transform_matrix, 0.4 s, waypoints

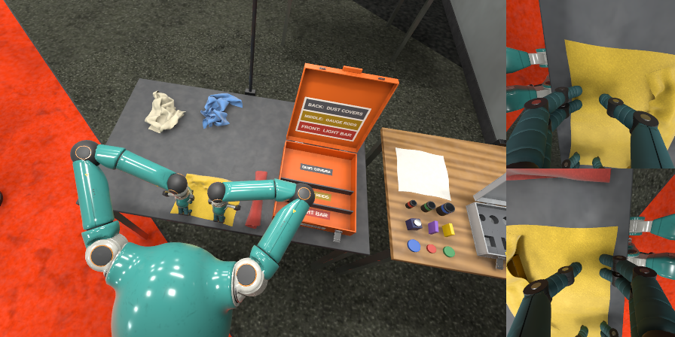R 353 -75 30, 1 -1 -100, -100 2 -1, 25, tips 0 -21 146, 12 21 147, -12 20 146. L 356 74 29, 0 -1 -100, 100 -1 0, 24, tips 0 21 145, 12 -20 146, -12 -20 146. Base. Camera 21 -215 1124, 46 3 -89, 16 -99 5
right matrix: -0.023 -1.000 0.007 0.353 -1.000 0.023 -0.009 -0.075 0.009 -0.007 -1.000 0.030; gripper: 0.025; thumb: 0.000 -0.021 0.146; index: 0.012 0.021 0.147; middle: -0.012 0.020 0.146
left matrix: 0.014 1.000 -0.001 0.356 1.000 -0.014 -0.008 0.074 -0.008 0.000 -1.000 0.029; gripper: 0.024; thumb: 0.000 0.021 0.145; index: 0.012 -0.020 0.146; middle: -0.012 -0.020 0.146
base: 0.000 0.000 0.000

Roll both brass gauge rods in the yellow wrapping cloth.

right matrix: -0.022 -1.000 -0.005 0.344 -1.000 0.022 -0.014 -0.075 0.014 0.004 -1.000 0.020; thumb: 0.000 -0.022 0.145; middle: -0.012 0.021 0.147
left matrix: 0.014 1.000 -0.001 0.352 1.000 -0.014 -0.008 0.073 -0.008 -0.001 -1.000 0.021; index: 0.012 -0.021 0.146
